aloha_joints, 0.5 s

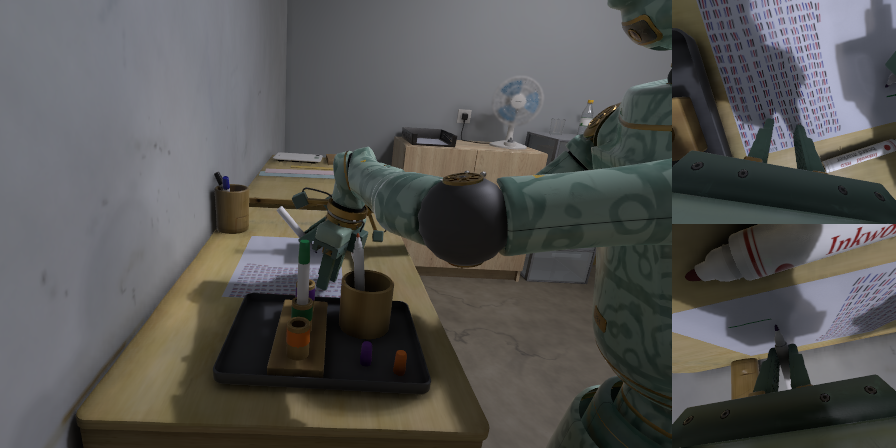R joints 55 6 -30 87 34 -78 37, 725 -69 35, 75 25 -62, -32 95 0, 14. L joints 96 17 -86 78 99 -97 82, 636 57 15, 20 -4 -98, -17 -99 0, 29. Torso joints 166. Base. Camera 454 729 358, 23 -92 -32, -96 -27 6
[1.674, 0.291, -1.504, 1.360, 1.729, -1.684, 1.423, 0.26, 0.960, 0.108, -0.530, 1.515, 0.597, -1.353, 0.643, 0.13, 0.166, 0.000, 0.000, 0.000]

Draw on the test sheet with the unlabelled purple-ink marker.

[1.669, 0.290, -1.506, 1.358, 1.724, -1.680, 1.421, 0.26, 0.965, 0.171, -0.499, 1.499, 0.651, -1.306, 0.582, 0.00, 0.166, 0.000, 0.000, 0.000]
